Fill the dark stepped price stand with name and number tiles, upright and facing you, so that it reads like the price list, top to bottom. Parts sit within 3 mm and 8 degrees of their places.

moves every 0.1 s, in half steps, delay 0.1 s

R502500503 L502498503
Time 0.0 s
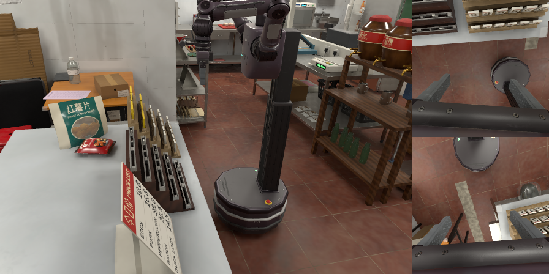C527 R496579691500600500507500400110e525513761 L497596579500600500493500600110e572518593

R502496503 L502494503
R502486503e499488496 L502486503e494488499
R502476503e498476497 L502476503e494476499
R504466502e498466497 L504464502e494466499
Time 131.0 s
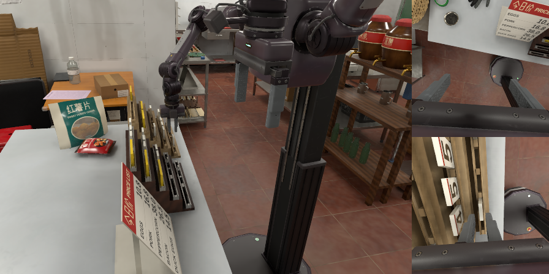C527 R464662582500600500597500524019e494538625 L522550381500600500466500594110e591473413

R502508499e495508494
Re493500495
hold
hold
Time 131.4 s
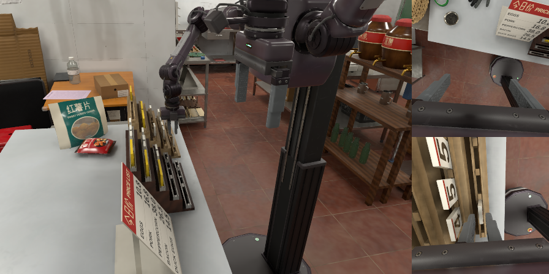C527 R464664582500600500597500524019e494539624 L522550381500600500466500594110e591473413

hold
hold
hold
R502500499
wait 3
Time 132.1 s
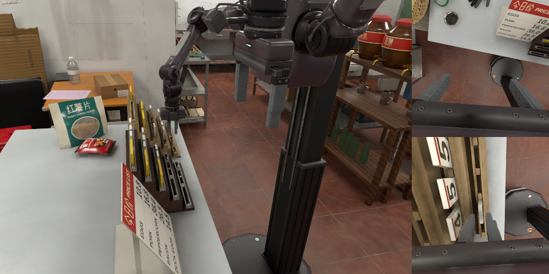C527 R464664582500600500597500524019e493539624 L522550381500600500466500594110e591473413

R503508500
R504518502500502500500
R504524502
R503528500
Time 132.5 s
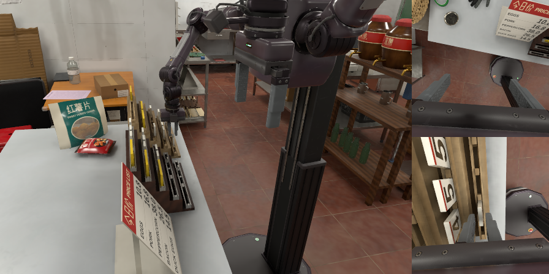C527 R464666582500600500597500523019e493540623 L522550381500600500466500594110e591473413

R500524500
R503516500
R503506500
hold
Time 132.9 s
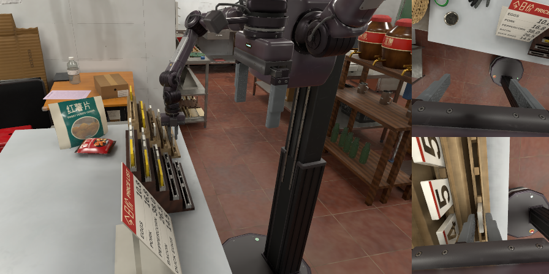C527 R464671582500600500597500524019e491543621 L522550381500600500466500594110e591473413

hold
R503500500500500500481
hold
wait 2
R501498502
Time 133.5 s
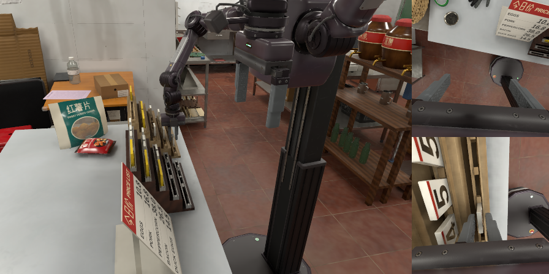C527 R464671582500600500597500524019e491543621 L522550381500600500466500594110e591473413

hold
R501496502
R500486500
R502474499
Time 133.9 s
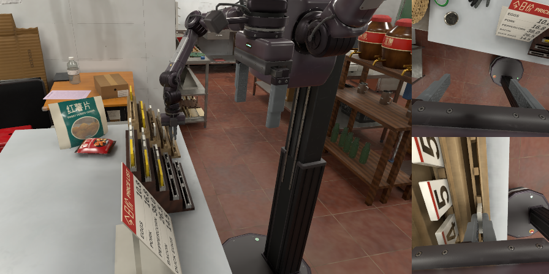C527 R464671582500600500597500524007e491543621 L522550381500600500466500594110e591473413

R503460500
R500446497
R497436480
R491432459
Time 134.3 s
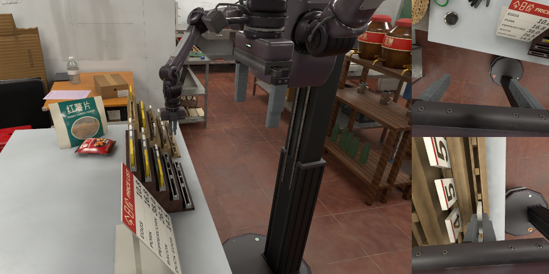C527 R464663582500600500597500524007e494539624 L522550381500600500466500594110e591473413

R483440432
R478452410
R477460399e443496440
R477464399e442498429
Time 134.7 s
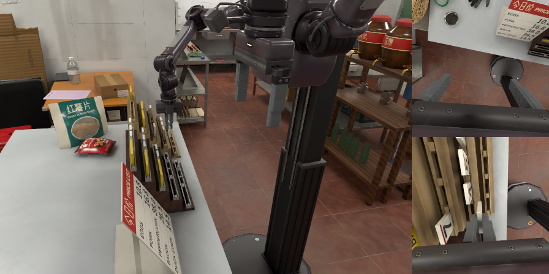C527 R460650568500600500597500524007e489537621 L522550381500600500466500594110e591473413

R476468397e445500423
R478470400e451502421
R479476412e459500425
R483484427
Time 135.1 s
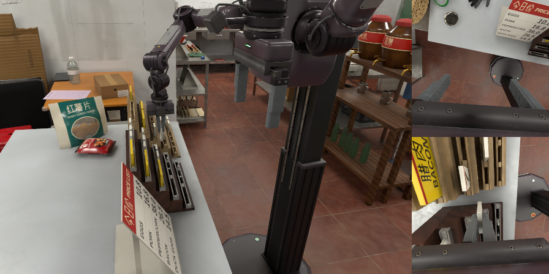C527 R455643545500600500597500523007e478536605 L522550381500600500466500594110e592472413

R488494446
R493504462
R495510481
R498510494498500501500
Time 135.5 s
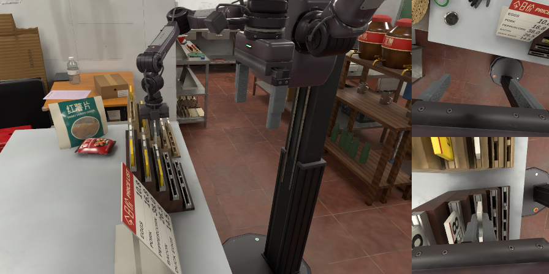C527 R452641531500600501597499523007e473537593 L522551381500600500466500594110e592473413

R500506500
hold
hold
hold
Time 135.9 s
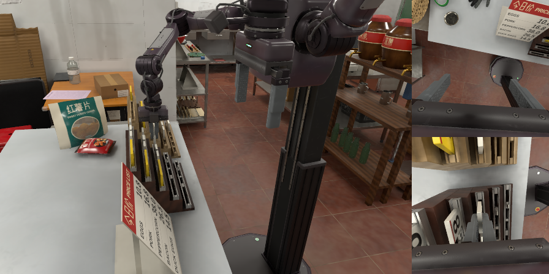C527 R451643530500600500597500523007e473538592 L522550381500600500466500594110e592473413

R502502503
R502506503
R502508503
R504510502
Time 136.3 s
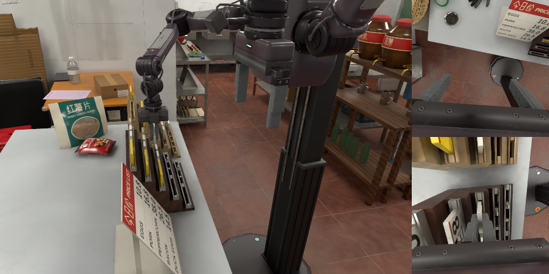C527 R451644530500600500597500523007e473539592 L522550381500600500466500594110e592473413

R502510503
R502510503
R501510502
R501510502
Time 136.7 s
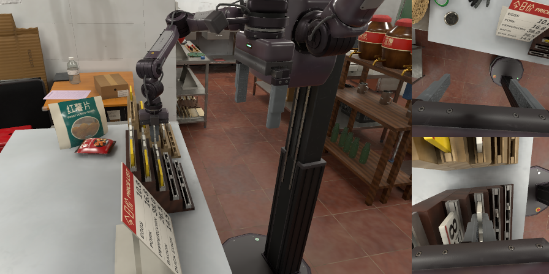C527 R451646530500600500597500523007e473540591 L522550381500600500466500594110e592473413

R501510502
R501510502
R502508503
hold
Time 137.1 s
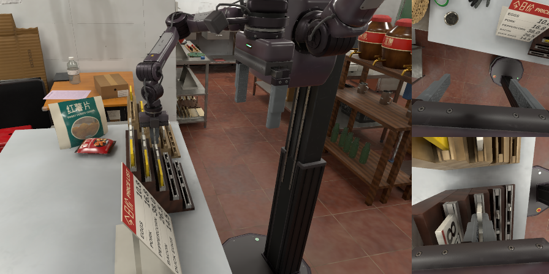C527 R451649530500600500597500524007e473541590 L522550381500600500466500594110e592473413

hold
R501500502500500500512
hold
hold
hold
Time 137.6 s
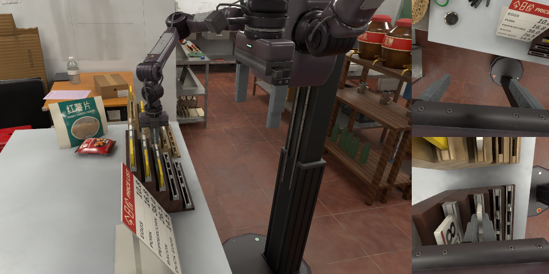C527 R451649530500600500597500524008e473541590 L522550381500600500466500594110e592473413

hold
hold
R502496503
R502486503
R500474503
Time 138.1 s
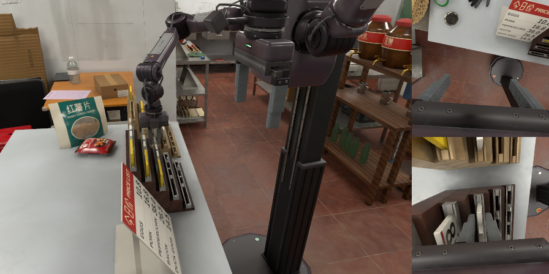C527 R451649530500600500597500524019e473541590 L522550381500600500466500594110e592473413

R501462502
R501450504
R492438522
R482438542e509462534
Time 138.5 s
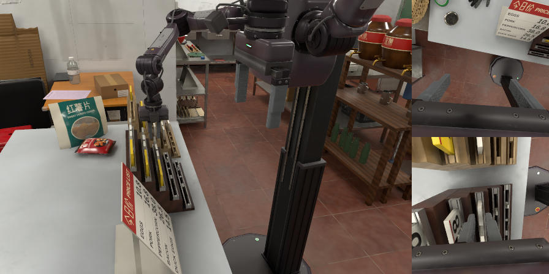C527 R451641530500600500597500524019e473538593 L522550381500600500466500594110e592473413

R472448565
R464462584
R457474594
R456482593
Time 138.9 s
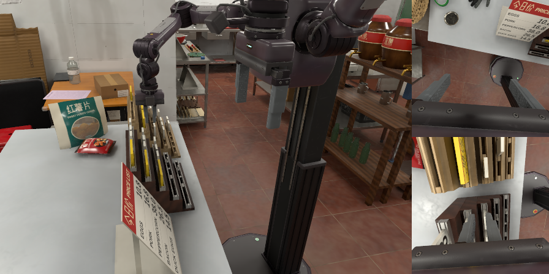C527 R446630541500600500597500524019e477531604 L522551381500600500466500594110e592473413

R461490584
R469496570
R477504551
R486510534500500500500
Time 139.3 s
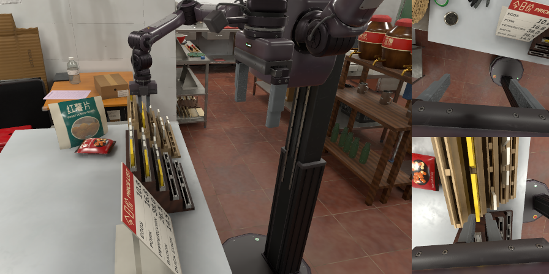C527 R436627562500600500597500524019e482530612 L522550381500600500466500594110e592473413

R495512519
R497510510e495498494
hold
hold
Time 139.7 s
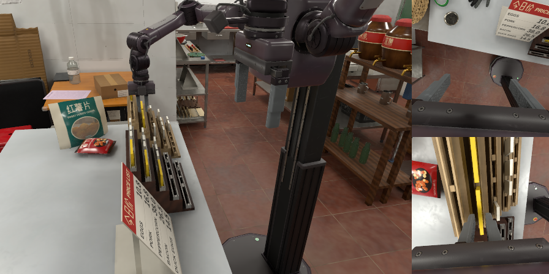C527 R433630567500600500597500524019e483530613 L522550381500600500466500594110e592473413

R503500500
R503500500
R503500500
R503508500
R503518498
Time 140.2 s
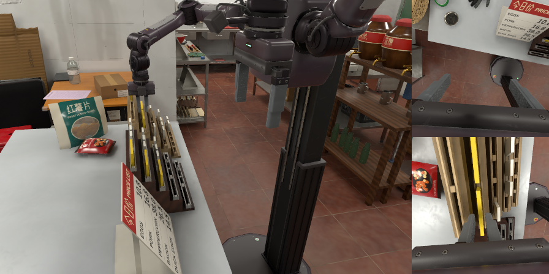C527 R433630567500600500597500524019e483530613 L522550381500600500466500594110e592473413

R504526499
R503528500
R501524502
R501516502
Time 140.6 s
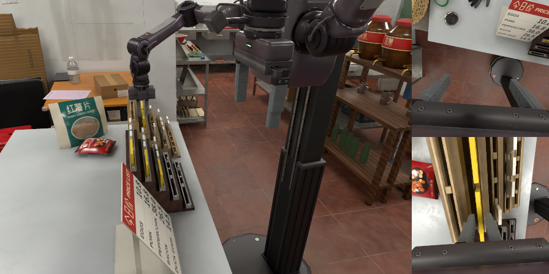C527 R433635566500600500597500524019e482532612 L522550381500600500466500594110e592473413

hold
R503500500
hold
hold
R503498500500500500481
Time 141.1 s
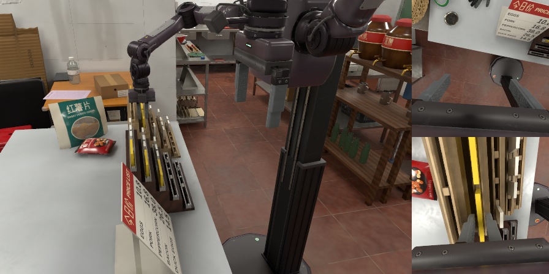C527 R433638566500600500597500524019e481533611 L522550381500600500466500594110e592473413

hold
hold
hold
hold
hold
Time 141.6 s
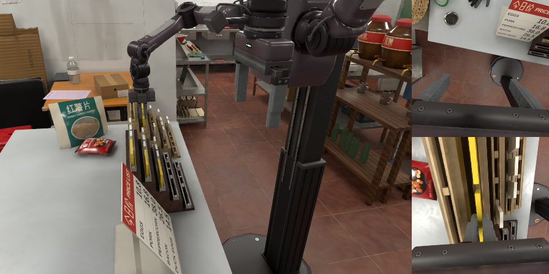C527 R433638566500600500597500524007e481533611 L522550381500600500466500594110e592473413

R501494502
R501482502
R503466500
R504450502
R510448487
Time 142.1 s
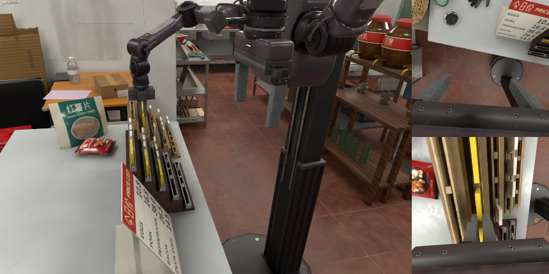C527 R433634566500600500597500524007e482532612 L522550381500600500466500594110e592473413

R524456456
R537472430e479488473
R544492410
R548504402
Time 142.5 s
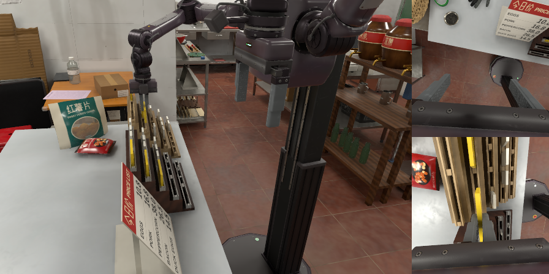C527 R438625558500600500597500524007e481528611 L522550381500600500466500594110e592473413

R550510402
R550512402
R552512404e470512429
R550512405e472510423
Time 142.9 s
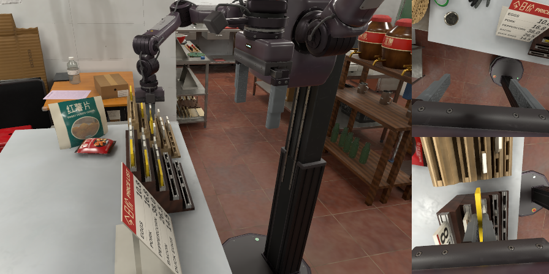C527 R448627535500600500597500524007e475531599 L522551381500600500466500594110e592473413

R549512403e477516419
R549512403e482518415
R549512403e487518409
R549514406e493516407
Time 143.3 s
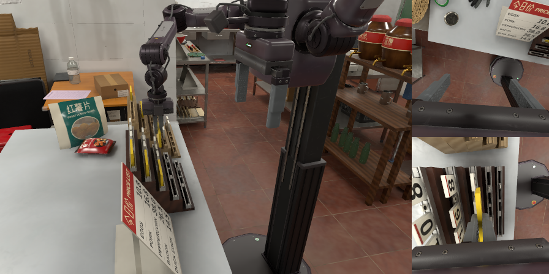C527 R458630516500600500597500524007e469534581 L522550381500600500466500594110e592473413

R549514406
R548528412
R543546418
R534560436
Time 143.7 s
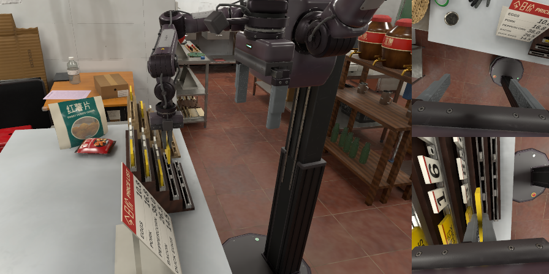C527 R468634494500600500597500524007e469539560 L522551381500600500466500594110e592473414

R522566460
R512560483
R505548496
R502532499
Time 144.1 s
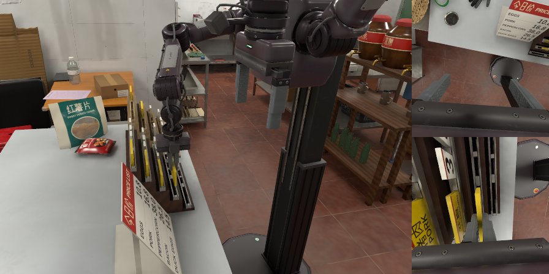C527 R475649481500600501597499524007e474548548 L522551380500600500466500594110e592473414

R501520502
R501510502
hold
hold
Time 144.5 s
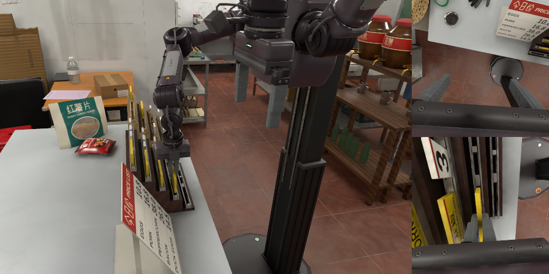C527 R475654481500600500597500524007e475551547 L522550381500600500466500594110e592473414

R502498503
hold
hold
hold
R501498504
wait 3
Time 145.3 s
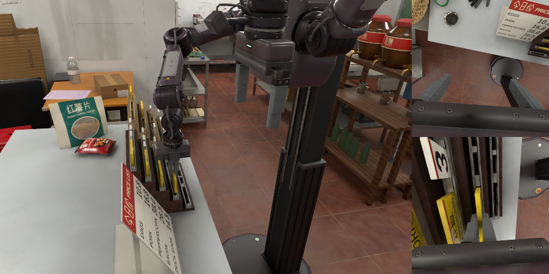C527 R475655481500600500597500524007e475551547 L522550381500600500466500594110e592473414

R501500504
R501504504
R500508503
R501508502
R501508502
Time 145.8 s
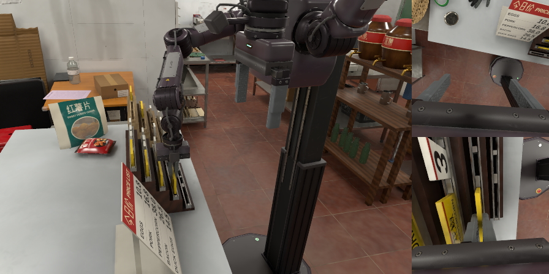C527 R475656481500600500597500524007e475552547 L522550381500600500466500594110e592473414

R500508503
R501510504
R502510503
R502508503
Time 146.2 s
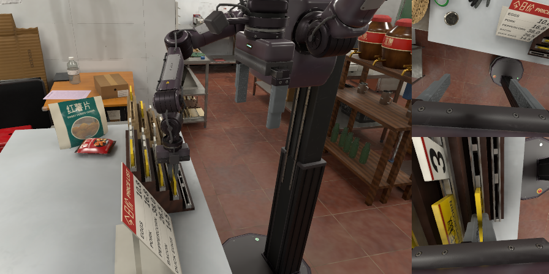C527 R475659481500600500597500524007e476553546 L522550381500600500466500594110e592473414

R502508503
R501506504
R500502503
hold
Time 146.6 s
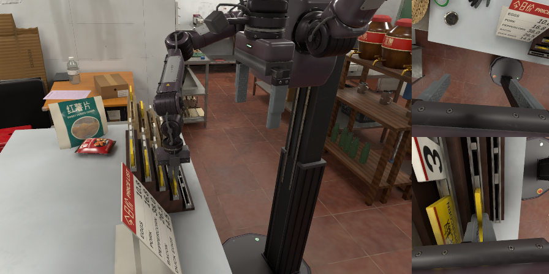C527 R475660481500600500597500524007e477554546 L522550381500600500466500594110e592473414

hold
R502500503500500500512
hold
hold
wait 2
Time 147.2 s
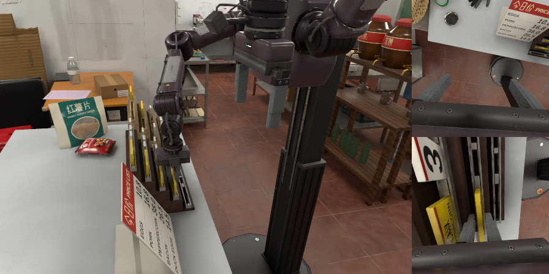C527 R475660481500600500597500524018e477554546 L522551381500600500466500594110e592473414

hold
R501496502
R500488503
R501476504e494482502
R500462510
R499456521
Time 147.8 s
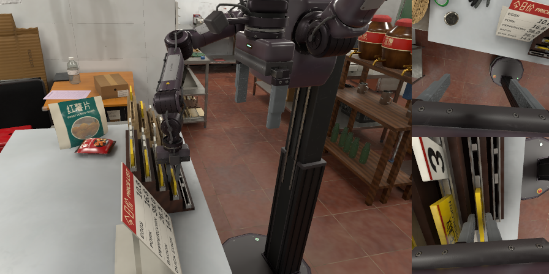C527 R475659481500600500597500524019e476552546 L522550381500600500466500594110e592473414

R496458546
R491468570
R487480591
R486492602e488480588
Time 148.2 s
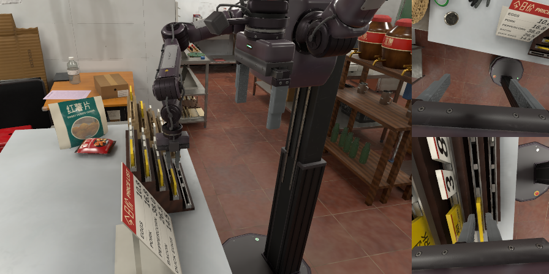C527 R473649490500600500597500524019e472547557 L522551380500600500466500594110e592473413

R486498605
R486500602
R486502602
R487502604
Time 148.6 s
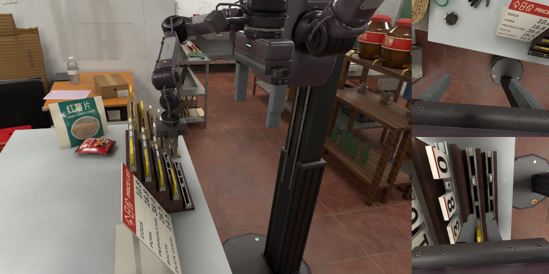C527 R470648513500600500597500524019e470543578 L522550381500600500466500594110e592473413

R487502604e520482584
R486502605e524478580
R486502605
R486502605
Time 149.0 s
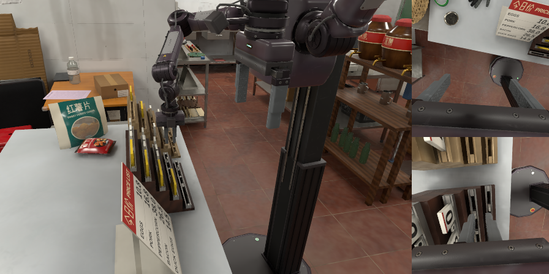C527 R466649536500600500597500524019e475539598 L522550381500600500466500594110e592473413

R484502604
R484502604
R487502604
R487500604e545486551
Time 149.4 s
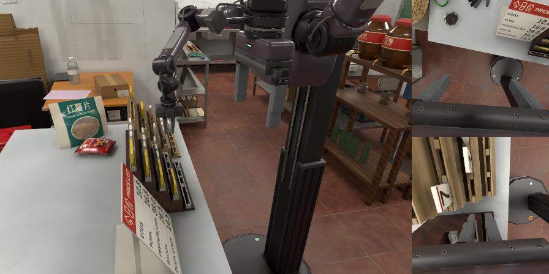C527 R463649556500600500597500524019e485536615 L522550381500600500466500594110e592473413

R486500602e545482548
R486502602
R486502602
R486500602
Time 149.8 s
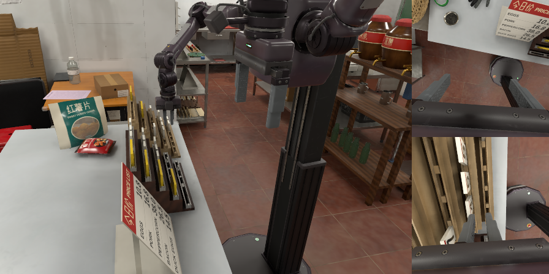C527 R459650582500600500597500524019e496533627 L522550381500600500466500594110e592473413

R486500602
R486502602
R486502602
R486502602
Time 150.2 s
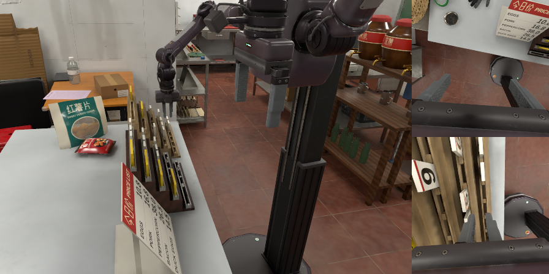C527 R456651605500600500597500524019e505532633 L522550381500600500466500594110e591473413

R486508599
R488516595
R489530577
R493540556
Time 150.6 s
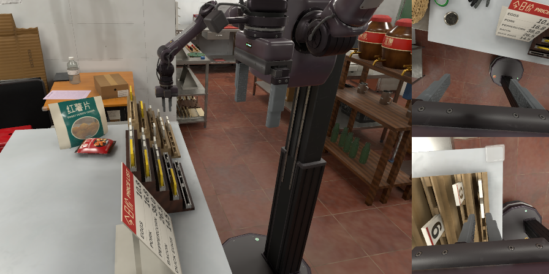C527 R452653627501600500597500524019e507533635 L522550381500600500466500594110e591473413

R497538532
R500532516
R502522506
R503514500
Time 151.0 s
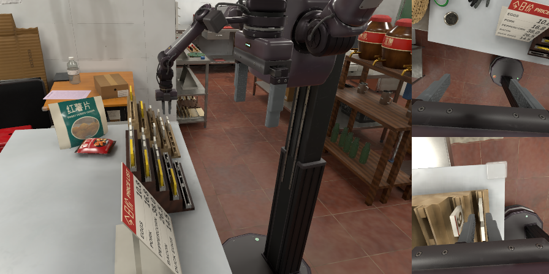C527 R451661636501600500597499524019e502537631 L522550381500600500466500594110e591473413

hold
hold
hold
hold
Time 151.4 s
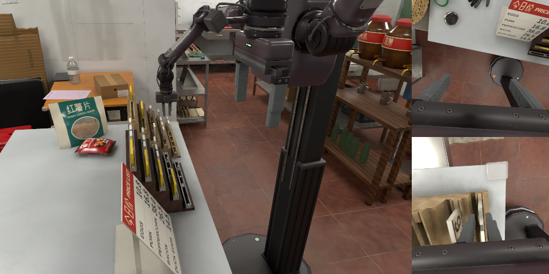C527 R451664636500600500597500524019e501538630 L522550381500600500466500594110e591473413

hold
R503498498
R502498496
hold
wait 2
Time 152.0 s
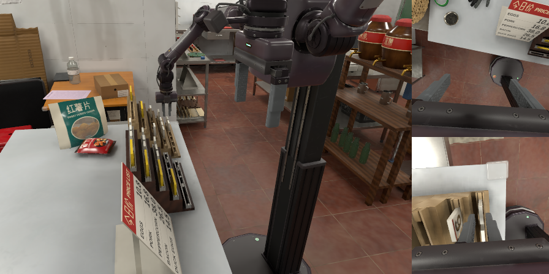C527 R451664636500600500597500524019e501538630 L522550381500600500466500594110e591473413

R506506498
R508516497
R506524498
R502526499
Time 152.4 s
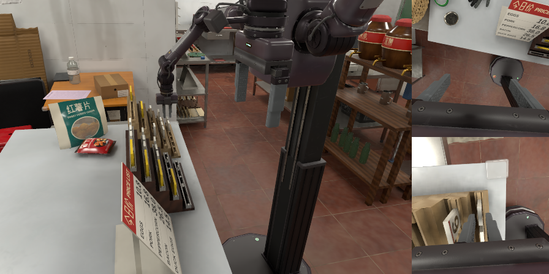C527 R451666635500600500597500524019e500538630 L522550381500600500466500594110e591473413

R502524499
R503516500
hold
hold
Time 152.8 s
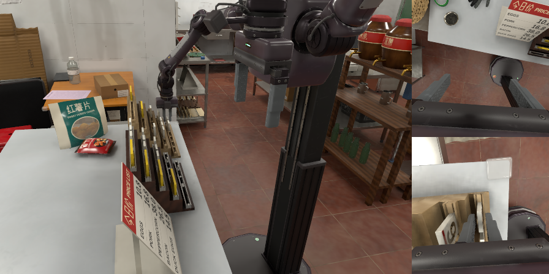C527 R451671635501600500597499524019e498542627 L522550381500600500466500594110e591473413

R502498499
hold
R502498499501500502481
hold
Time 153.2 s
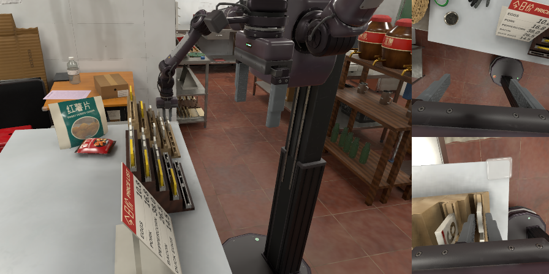C527 R451671635500600500597500524019e498542627 L522550381500600500466500594110e591473413

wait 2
R503498500
hold
R503496500
R503486500
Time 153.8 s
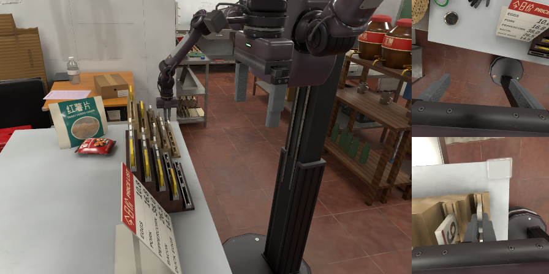C527 R451671635500600500597500524007e498542627 L522550381500600500466500594110e591473413

R502474499
R502460499
R503446498
R504432492
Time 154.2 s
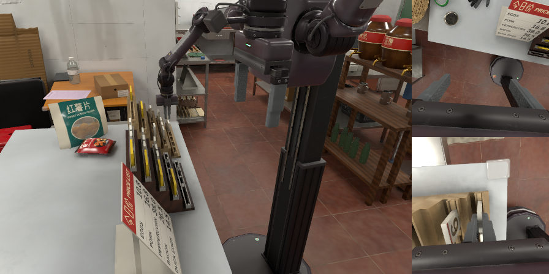C527 R451666635500600501597500524007e501539630 L522550381500600500466500594110e591473413

R503420485
R507418464
R511422443
R514442421
